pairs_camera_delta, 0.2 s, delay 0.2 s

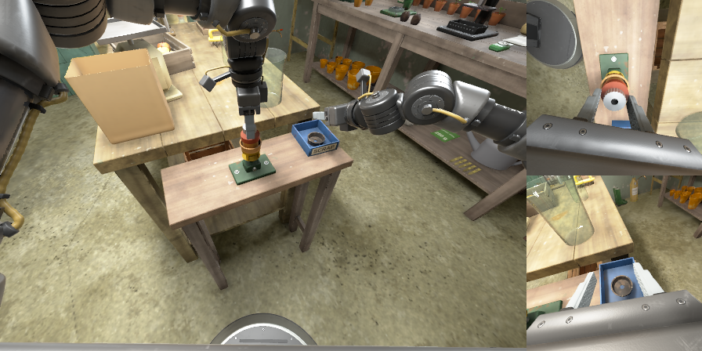R 196 -190 644, -28 -27 92, 94 -25 22, 66. L -36 -125 552, 0 66 75, -13 -75 65, 46. Camera 501, 0 -66 -76

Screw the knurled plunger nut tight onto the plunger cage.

R: position x=+0 y=+0 z=+0 | L: position x=+0 y=+0 z=+0 rotation rx=-0.3 ry=-37.6 rz=-43.1
